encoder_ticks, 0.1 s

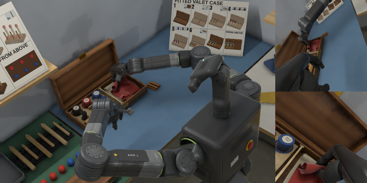R joints 89 22 -91 67 45 -54 61, 716 -110 67, 19 -1 -98, 98 0 19, 0, tips 14 34 125, 24 47 125, 6 48 125, -10 43 56, -22 42 51. L joints 140 54 -130 119 -65 41 173, 431 158 182, 0 0 -100, -53 85 0, 43, tips 15 -18 124, 24 -76 125, 6 -76 125, -10 -40 66, -21 -40 59. Torso joints 230. Base. Camera -484 926 1496, 51 -51 -69, -73 -68 -5
3066,2295,1008,2809,2559,1429,2740,0,14,34,125,24,47,125,6,48,125,-10,43,56,-22,42,51,3637,2667,572,3398,1307,2511,4014,43,15,-18,124,24,-76,125,6,-76,125,-10,-40,66,-21,-40,59,230,0,0,2048

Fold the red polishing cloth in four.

3059,2292,1008,2802,2542,1444,2750,0,18,66,111,19,34,118,4,35,117,-10,43,55,-21,41,51,3637,2667,572,3398,1307,2511,4014,43,15,-18,124,23,-76,125,6,-76,125,-10,-40,66,-21,-40,59,230,0,0,2048
